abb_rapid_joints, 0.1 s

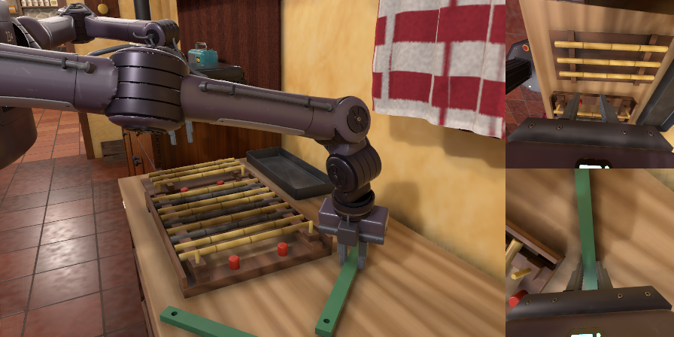R joints 82 10 -110 23 -61 23 61, 700 -192 18, 16 19 -97, 77 -64 0, 23. L joints 121 72 -123 114 -74 14 51, 428 304 142, 3 -19 -98, 98 17 0, 36. Torso joints 628. Base. Camera 385 -742 430, 21 91 -35, 97 -24 -3
T_ROB_R: MoveAbsJ [82.3,9.8,-109.7,22.8,-61.1,23.3,60.8], vmax, fine, tool0;
T_ROB_R: g_MoveTo 23.0;
T_ROB_L: MoveAbsJ [120.8,72.2,-123.0,114.1,-74.3,13.5,51.3], vmax, fine, tool0;
T_ROB_L: g_MoveTo 36.0;
Set_torso [628.3];
Set_base [0.0,0.0,0.0];

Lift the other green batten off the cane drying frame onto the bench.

T_ROB_R: MoveAbsJ [82.1,9.7,-109.3,22.9,-60.9,22.8,61.2], vmax, fine, tool0;
T_ROB_R: g_MoveTo 37.0;
